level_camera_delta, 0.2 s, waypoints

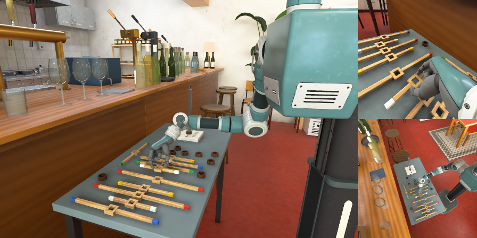R -81 454 843, 4 91 -42, -99 -3 -15, 21, tips 15 22 124, 15 72 125, 7 44 67, -10 40 60, -21 39 54. Base. Camera 1215, 0 28 96, 100 -1 0

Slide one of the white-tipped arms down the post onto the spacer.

R510457512500505500485t501507499i501493499m500500497r500500499l500501498 B500500500
